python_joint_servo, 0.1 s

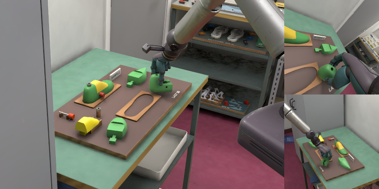R joints -19 52 -15 88 -33 9 60, 673 62 87, 0 0 -100, 97 -26 0, 36, tips 15 20 124, 23 71 126, 6 72 126, -10 41 58, -21 40 53. Torso joints 766. Camera -505 904 784, 74 -48 -47, -52 -85 6
arm.servo_j([-0.336, 0.916, -0.266, 1.532, -0.582, 0.148, 1.046])
arm.gripper.move(0.036)
arm.move_thumb(0.015, 0.020, 0.124)
arm.move_index(0.023, 0.071, 0.126)
arm.move_middle(0.006, 0.072, 0.126)
arm.move_ring(-0.010, 0.041, 0.058)
arm.move_little(-0.021, 0.040, 0.053)
torso.move(0.766)

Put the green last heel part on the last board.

arm.servo_j([-0.314, 0.844, -0.126, 1.641, -0.699, 0.024, 0.872])
arm.gripper.move(0.022)
arm.move_thumb(0.018, 0.055, 0.113)
arm.move_index(0.022, 0.053, 0.121)
arm.move_middle(0.005, 0.054, 0.119)
arm.move_ring(-0.010, 0.042, 0.056)
arm.move_little(-0.021, 0.041, 0.051)
